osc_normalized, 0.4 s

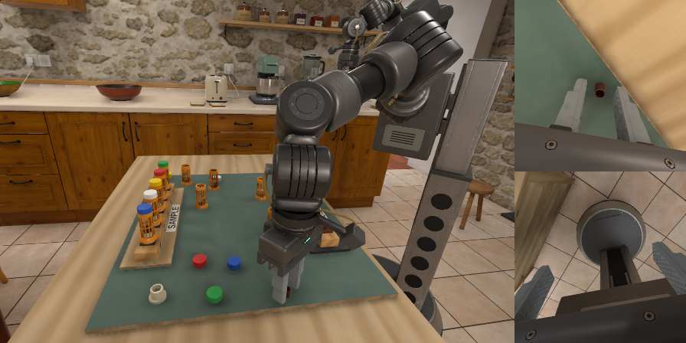R 317 15 1144, 0 0 -100, 0 -100 0, 110. L 91 849 879, 0 0 -100, 9 100 0, 31. Base. Camera -49 1160 1222, 52 -76 -38, -82 -58 5

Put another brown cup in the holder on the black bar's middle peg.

[0.000, 0.000, 0.000, 0.000, 0.000, 0.000, -1.00, -0.001, -0.005, -0.002, 0.000, 0.000, 0.000, 0.84, 0.000, 0.000, 0.000]
